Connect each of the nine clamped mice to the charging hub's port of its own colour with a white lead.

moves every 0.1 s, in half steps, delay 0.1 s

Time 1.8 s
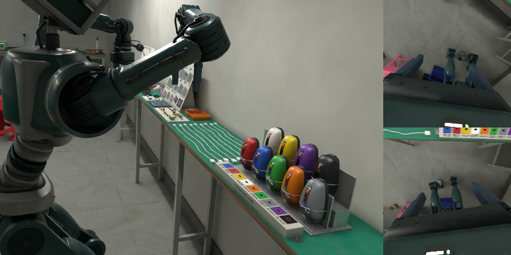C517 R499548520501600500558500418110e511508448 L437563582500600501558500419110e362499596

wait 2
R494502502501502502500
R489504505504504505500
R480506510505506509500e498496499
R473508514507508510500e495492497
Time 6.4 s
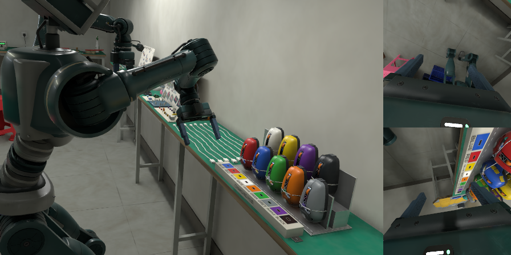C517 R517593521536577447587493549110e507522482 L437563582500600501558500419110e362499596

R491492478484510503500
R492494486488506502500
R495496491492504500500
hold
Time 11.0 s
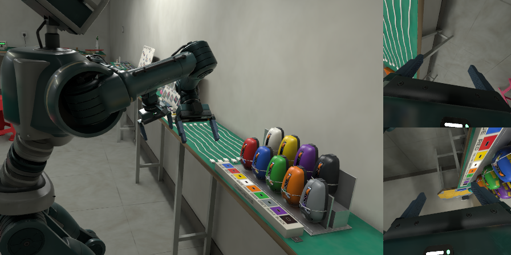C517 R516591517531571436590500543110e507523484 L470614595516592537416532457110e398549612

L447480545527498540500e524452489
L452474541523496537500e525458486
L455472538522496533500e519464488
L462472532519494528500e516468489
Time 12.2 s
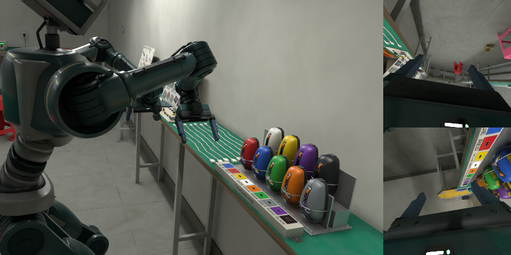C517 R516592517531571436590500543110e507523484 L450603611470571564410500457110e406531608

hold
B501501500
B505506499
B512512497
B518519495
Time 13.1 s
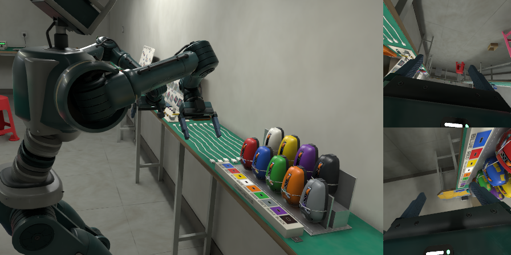C517 R518591529529571436591500541110e509523496 L454603624471571564409500459110e411532621

B534536491
B535536491
B534535492
B531532492
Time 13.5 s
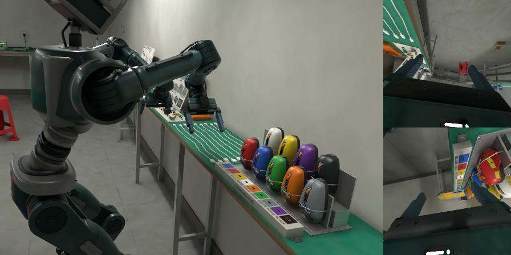C517 R522592546528571435592500539110e512523513 L461603643473571565408500462110e417532641

B527529493
B522524494
B517518496
B512512497
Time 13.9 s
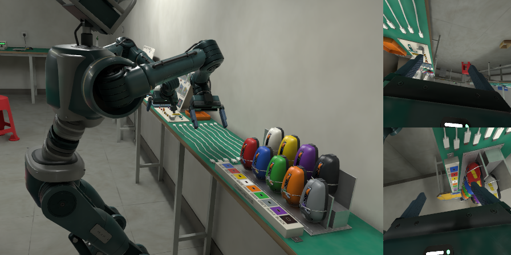C517 R526592561526571434593500537110e515523528 L467603659474571566407500463110e423532658

B506506498
R499500498
hold
hold
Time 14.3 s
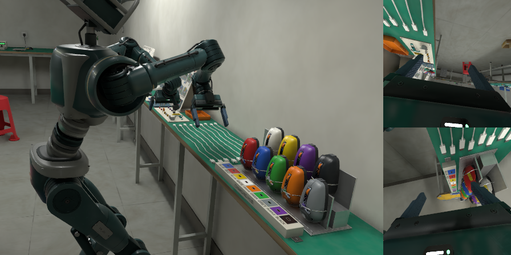C517 R527592564526571434593500536110e516523532 L468603663474571566407500464110e424532662

hold
R499508504500500500460 L508504506500500500460
R500520506500500500460 L519506509500500500460
R499538511500500500460 L536512516500500500460
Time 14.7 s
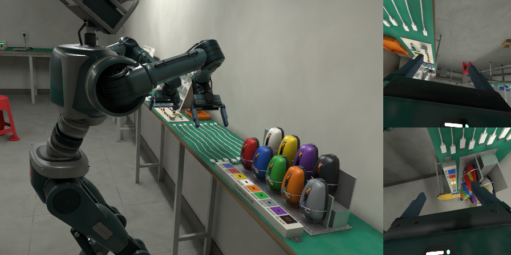C517 R527592564526571434593500536109e516524532 L469603663474571566407500464105e425532662

R498552515500500500460 L549518525500500500460
R497562518500500500460 L557524531500500500460
R496566516500500500460 L558530533499500498460
R498566509500498500460e496540522 L549536531501500498460
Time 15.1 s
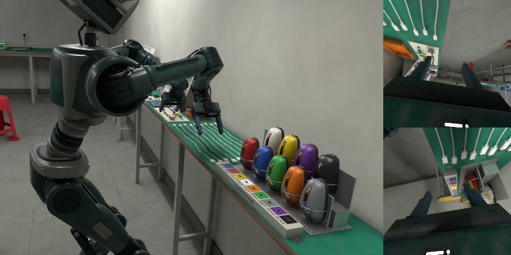C517 R527602567526571434593500536073e516531536 L478607667474571566407499464069e430535660

R502562501500498500460e496532516 L533540528501500498461
R505550494500500500468 L515542521500500500500
R503538491 L503538516
R503526491 L499528511
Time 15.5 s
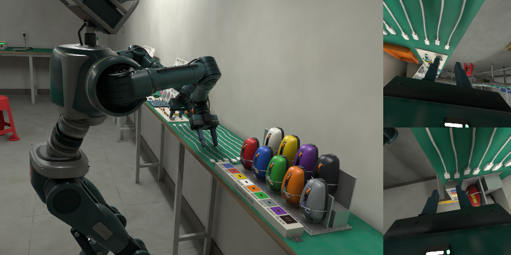C517 R527614568526570434593500537037e515538540 L485615673474571566407500463033e435541657

R502518493 L498518507
R501508498
hold
R500500500 L500500500
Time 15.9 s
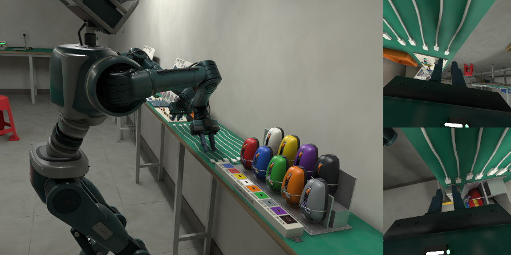C517 R527618566526570434593500536023e516541539 L484619675474571566407499463021e436543657

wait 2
R501502498 L499504502
R505506494 L499508504
R507514488 L499514511e500504500
R508518485502500501500 L498520513502502499500e500504500
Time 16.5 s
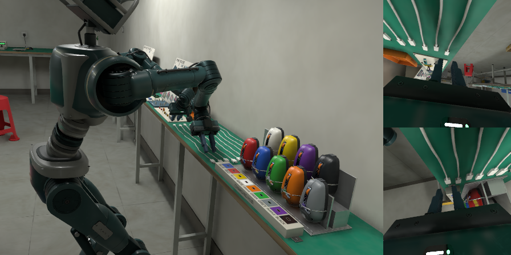C517 R528619566526570434593500536023e516541539 L484620675474571566407500463021e435544658

R508520483 L498522513
R506518486500502500500 L497522511
R503518491 L498518509
R503516495 L498516507499500498500
